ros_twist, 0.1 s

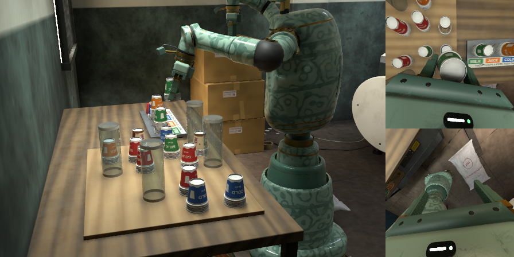R 350 -263 327, 0 0 -100, 0 -100 0, 110. L 440 451 202, 33 9 -94, 24 -97 0, 55. Base. Camera 22 1720 519, 25 -92 -31, -97 -26 -2

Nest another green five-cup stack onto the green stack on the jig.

right_twist: {linear: {x: 0.000, y: 0.000, z: 0.000}, angular: {x: 0.00, y: 0.00, z: 0.00}}
right_gripper: {position: 0.110}
left_twist: {linear: {x: 0.151, y: -0.199, z: -0.021}, angular: {x: -0.03, y: 0.00, z: -0.68}}
left_gripper: {position: 0.053}
cmd_vel: {linear: {x: 0.000, y: 0.000}, angular: {z: 0.00}}
